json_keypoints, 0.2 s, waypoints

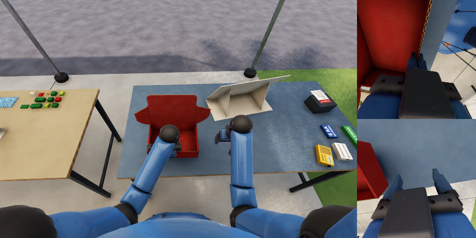R 485 -235 919, 22 -1 -98, 1 -100 1, 82. L 434 33 881, 8 0 -100, -100 0 -8, 7. Base. Head 0 54. Camera 104 1 1634, 59 0 -81, 0 -100 0
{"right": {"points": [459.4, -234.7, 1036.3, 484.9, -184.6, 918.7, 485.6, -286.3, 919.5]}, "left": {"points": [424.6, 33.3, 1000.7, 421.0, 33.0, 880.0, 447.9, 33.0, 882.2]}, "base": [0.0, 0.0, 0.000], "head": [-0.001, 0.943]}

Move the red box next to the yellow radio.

{"right": {"points": [459.2, -235.1, 1036.2, 484.8, -185.0, 918.6, 485.4, -286.7, 919.4]}, "left": {"points": [424.3, 32.9, 1001.0, 424.4, 32.6, 880.6, 444.3, 32.5, 882.3]}, "base": [1.1, -10.2, 0.000], "head": [0.001, 0.943]}
